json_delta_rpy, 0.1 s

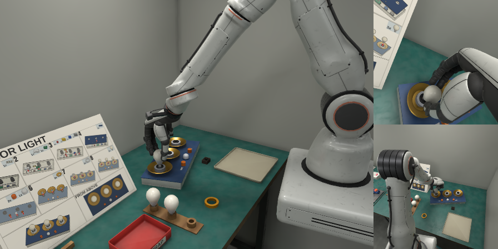R 635 -21 108, -1 -1 -100, 87 -48 0, 44, tips 22 32 177, 33 97 178, 9 98 178, -14 57 94, -30 55 84. Base. Camera 151 775 594, 39 -84 -37, -91 -41 -1

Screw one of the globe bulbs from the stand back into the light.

{"arm": {"grip": 0.30, "index": {"index_x": 0.0, "index_y": -1.3, "index_z": 0.0}, "middle": {"middle_x": 0.0, "middle_y": -1.1, "middle_z": 0.0}}}
